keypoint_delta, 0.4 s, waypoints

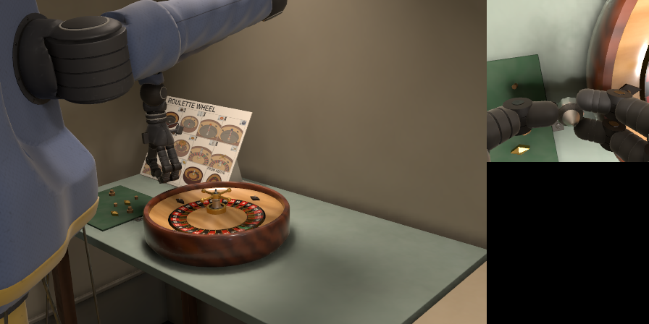R -255 615 1724, 5 100 -6, 57 -8 -81, 14, tips 0 -20 158, 15 17 160, -15 17 160. Base. Camera 716, -1 31 95, 100 3 0

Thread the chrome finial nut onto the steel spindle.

R571464413508498486504500523t500508496i500494497m500493497 B500500500
